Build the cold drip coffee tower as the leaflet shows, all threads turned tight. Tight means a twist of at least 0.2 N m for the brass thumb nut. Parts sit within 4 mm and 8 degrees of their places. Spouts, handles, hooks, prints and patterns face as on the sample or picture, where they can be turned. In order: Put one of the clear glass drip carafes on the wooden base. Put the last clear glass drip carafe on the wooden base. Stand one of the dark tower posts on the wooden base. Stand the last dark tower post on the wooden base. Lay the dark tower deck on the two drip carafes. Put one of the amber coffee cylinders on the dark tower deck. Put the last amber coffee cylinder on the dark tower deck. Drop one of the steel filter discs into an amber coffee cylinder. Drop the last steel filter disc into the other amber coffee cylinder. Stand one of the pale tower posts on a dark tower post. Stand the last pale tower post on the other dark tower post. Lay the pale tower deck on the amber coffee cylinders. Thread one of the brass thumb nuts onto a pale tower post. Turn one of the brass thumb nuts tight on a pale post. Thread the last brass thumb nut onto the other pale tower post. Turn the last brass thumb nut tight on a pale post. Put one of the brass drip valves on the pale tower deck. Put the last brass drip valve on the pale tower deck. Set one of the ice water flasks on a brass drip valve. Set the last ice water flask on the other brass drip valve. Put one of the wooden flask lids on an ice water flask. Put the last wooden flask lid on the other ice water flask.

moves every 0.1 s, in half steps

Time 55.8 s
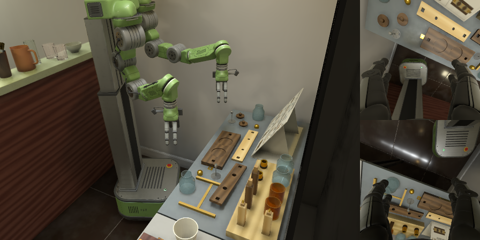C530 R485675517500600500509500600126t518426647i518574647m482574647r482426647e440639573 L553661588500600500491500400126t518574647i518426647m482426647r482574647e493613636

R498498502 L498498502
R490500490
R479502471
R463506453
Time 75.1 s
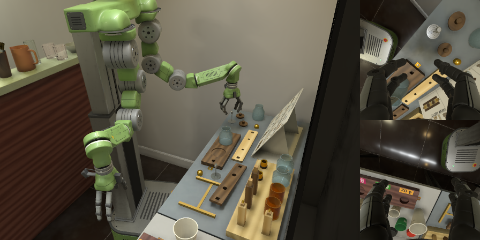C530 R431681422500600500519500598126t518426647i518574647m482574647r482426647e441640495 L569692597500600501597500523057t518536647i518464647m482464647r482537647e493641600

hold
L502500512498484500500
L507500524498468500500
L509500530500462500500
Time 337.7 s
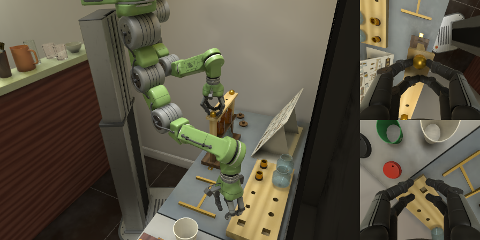C530 R534686409500600499457501590023t519480646i518520647m482520646r482480647e483625469 L534651523502600507404500528021t518517646i518480646m482496641r482505641e484610574

L504498498500548500500
L510496494500596502500
L512496490500614502500
L510496488498614500500
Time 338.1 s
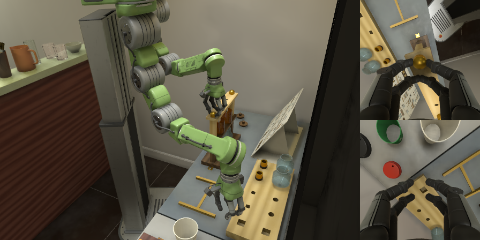C530 R534686409500600499457501590023t519480646i518520647m482520646r482480647e483625469 L537651521505600505443499582021t518518646i518480646m482496641r482505641e484608573

Re500502500 L504496486498614500500e496484504
L500496486500616500500e496480504
Re502496498 L496496484500616500500e498484502
Re502500498 L494498486498614500500e498486502
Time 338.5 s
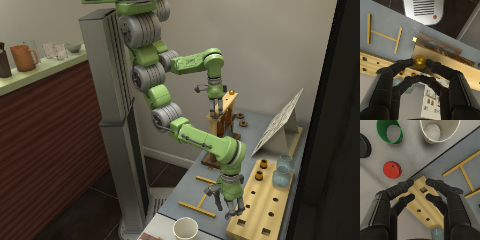C530 R534686409500600500457500590023t519480646i518520647m482520646r482480647e483624468 L537650517507600499525499597021t518518646i518481646m482496641r482505641e483605574

Re500504500 L490498488500614500500e498484504
L488496488500614500500
L486498490500614500500
L484498494500614500500e500494500
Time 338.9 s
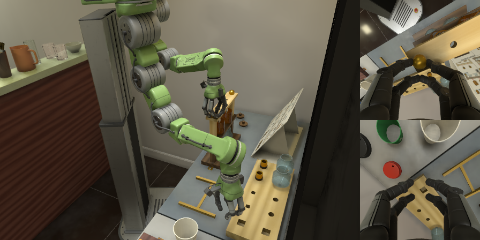C530 R534686409500600499457501590023t519480646i518520647m482520646r482480647e483625468 L535651514503600494590500544021t518518646i518480646m482496641r482505641e482602575

L482498498500616500500e500502500
L480496501500616500500e500498500
L482496506500616500500e500498500
L482498508500616500500e502498500
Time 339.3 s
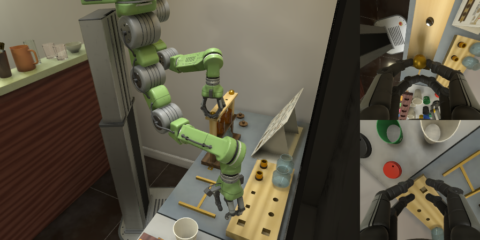C530 R534686409500600499457501590023t519480646i518520647m482520646r482480647e483625468 L531650514498600494592500460021t518517646i518480646m482496641r482505641e482602575

Re500502500 L484498512500616500500e502496498
L486498514500616500500e502496498
L490498516500614500500e502498498
L494498516500608500500e502500498
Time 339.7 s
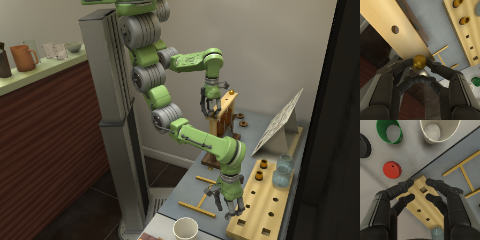C530 R534686409500600499457501590023t519480646i518520647m482520646r482480647e483625469 L529651517493600498530500405021t518517646i518480646m482496641r482505641e482601575

L496498512500568500500e502502498
L496498506500524500500
L498498502500504500500
hold
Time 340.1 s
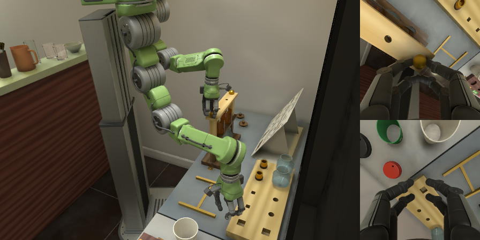C530 R534686409500600499457501590023t519480646i518520647m482520646r482480647e483625468 L529651518493600499511500401021t518517646i518480646m482496641r482505641e482602575

hold
L498498508500538500500
L498498514500578500500e500490502
L500498516500592500500e500498500
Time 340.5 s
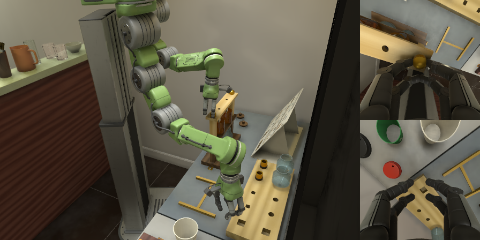C530 R534686409500600500457500590023t519480646i518520647m482520646r482480647e483625469 L529651519493600502474500403021t518517646i518480646m482496641r482505641e482600575

L502498514500586500500e500498500
L502498510498554500500
L500498504498520500500
hold
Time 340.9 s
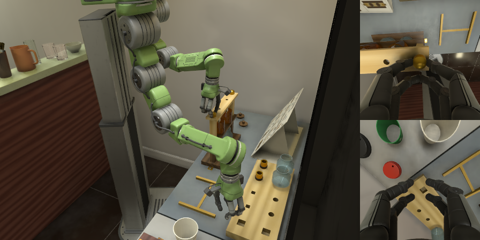C530 R534686409500600500457500590023t519480646i518520647m482520646r482480647e483625469 L529651521494600504444499417021t518517646i518480646m482496641r482505641e482600575

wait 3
L498496502
hold
hold
L502496506500548498500e500500498
L506496510500590498500
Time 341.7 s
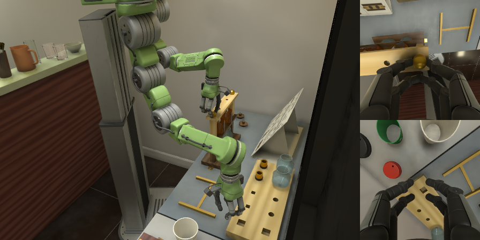C530 R534686409500600499457501590023t519480646i518520647m482520646r482480647e483625469 L530650521495600505433500425021t518517646i518480646m482496641r482505641e482600575

L504496508500568500500
hold
hold
hold
hold
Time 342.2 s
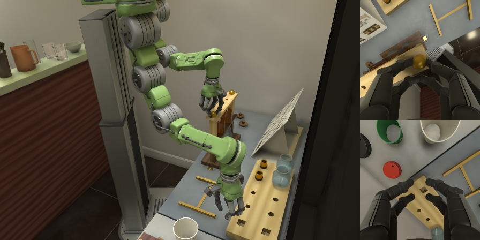C530 R534686409500600499457501590023t519480646i518520647m482520646r482480647e483625468 L531650522496600507415500448021t518517646i518480646m482496641r482505641e482599575

Lt500474487i500539479m500525484r500476485
Lt500491497i500515495m500509496r500491496
Lt500501500i500500501m500500501r500500501
L498498502t500501500i500499500m500499500r500501500
Lt500501499i500499499m500499499r500501499
Lt500501499i500499499m500499499r500501499
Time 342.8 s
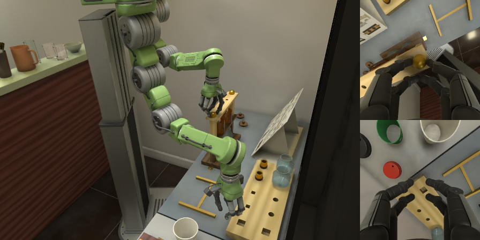C530 R534686409500600499457501590023t519480646i518520647m482520646r482480647e483625468 L531650522496600506415500448027t518520646i518477647m482493642r482508642e482599575

Lt500505500i500496500m500493501r500507501
Lt500506501i500496500m500487503r500512503
Lt500504501i500498500m500486504r500513504
Lt500500501i500501500m500489503r500510503
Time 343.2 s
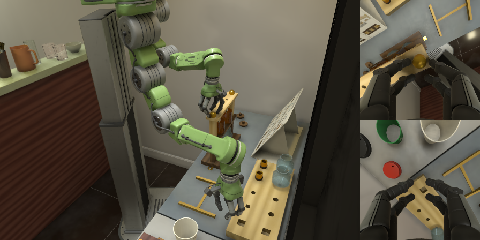C530 R534686409500600499457501590023t519480646i518520647m482520646r482480647e483625468 L531650522496600506415500448036t518526647i518474647m482481645r482519645e482599575

Lt500499500r500506502
L498498502m500496501r500504501
hold
hold
L498496502
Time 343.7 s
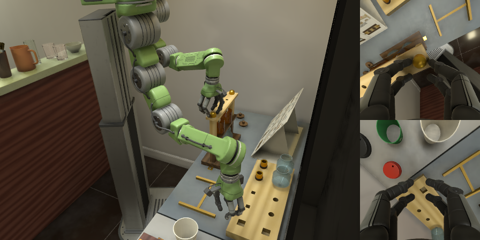C530 R534686409500600499457501590023t519480646i518520647m482520646r482480647e483625468 L531650522496600506415500448033t518524646i518476647m482476646r482524646e482598575

hold
hold
hold
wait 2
Re500498500 L494496498500452500500e502516498
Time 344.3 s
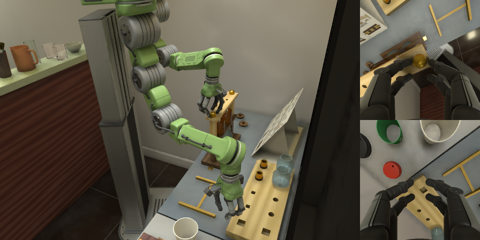C530 R534686409500600499457501590023t519480646i518520647m482520646r482480647e483625469 L531650522496600506415500448033t518524646i518476647m482476647r482524646e482598575

L488494492500404500500
L488494490500386500500
L490498488500386500500
L494500486500384500500e502520496
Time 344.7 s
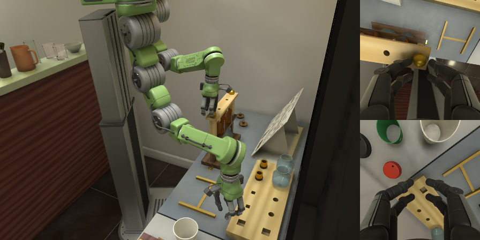C530 R534686409500600499457501590023t519480646i518520647m482520646r482480647e483625469 L529649519493600502476500403033t518524646i518476647m482476647r482524646e483604574

Re500500500 L498498486500384500500e502518498
L502498486500384498500e502516496
L504500488500384500500
L508498488500384500500
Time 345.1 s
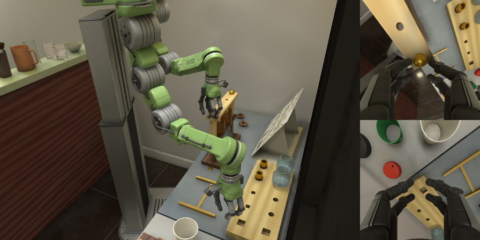C530 R534686409500600499457501590023t519480646i518520647m482520646r482480647e483626469 L529649516494600497549500413033t518524646i518476647m482476647r482524646e484608574

L512498490500384500500e504518494
L512500494500384500500
L514500498500384500500
L514498502500384498500
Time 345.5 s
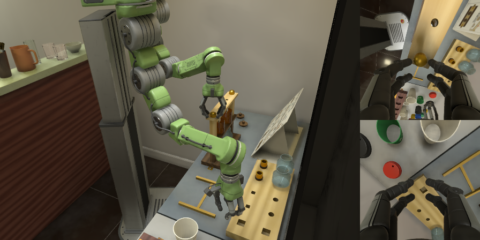C530 R534686409500600499457501590023t519480646i518520647m482520646r482480647e483626469 L533649514499600493600500492033t518524646i518476647m482476647r482524646e485613572

L514498506500384498500e502508500
L514500508500384500500e502500500
Re500498498 L512502512500384500500e502504498
L510502514500384500500e500502500
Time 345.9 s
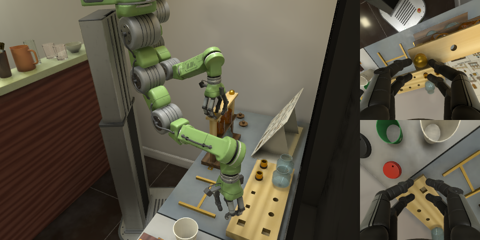C530 R534686409500600500457500590023t519480646i518520647m482520646r482480647e483625469 L536649515505600496570500571033t518524646i518476647m482476647r482524646e485614572

L506500514500392500500e500496500
L502500510500432500500e500496502
L498500506500476500500e500500498
hold
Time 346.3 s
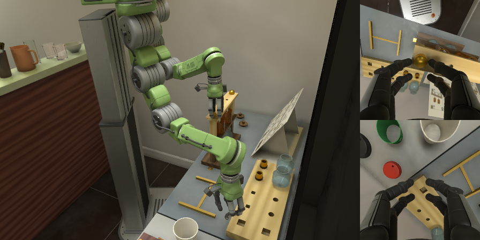C530 R534686409500600499457500590023t519480646i518520647m482520646r482480647e483625469 L537649517507600499525500597033t518524646i518476647m482476647r482524646e485614572

hold
L498500502
L498502504
L498502504
